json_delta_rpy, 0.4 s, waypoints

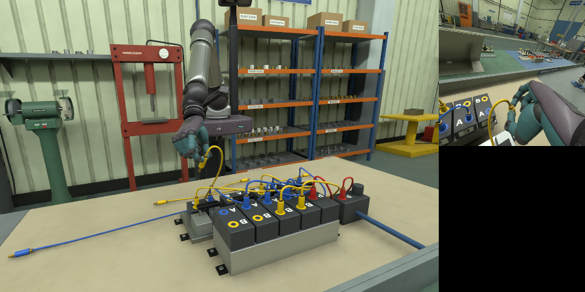R 670 -274 1028, 41 17 -90, 67 -72 16, 2, tips 17 35 106, 19 58 108, 7 45 62, -10 43 56, -22 42 51. Base. Camera 1193 -436 1212, -90 35 -25, 37 93 -3

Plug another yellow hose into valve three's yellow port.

{"arm": {"position": {"x": 96.4, "y": 97.2, "z": 20.6}, "rotation": {"roll": 14.3, "pitch": -7.0, "yaw": -9.1}, "grip": 0.00, "thumb": {"thumb_x": 1.6, "thumb_y": 14.6, "thumb_z": -8.6}, "index": {"index_x": 2.7, "index_y": -15.6, "index_z": -10.0}, "middle": {"middle_x": 0.0, "middle_y": 0.0, "middle_z": 0.1}, "ring": {"ring_x": -0.1, "ring_y": 0.1, "ring_z": -0.1}, "little": {"little_x": 1.1, "little_y": -0.9, "little_z": -0.3}}}
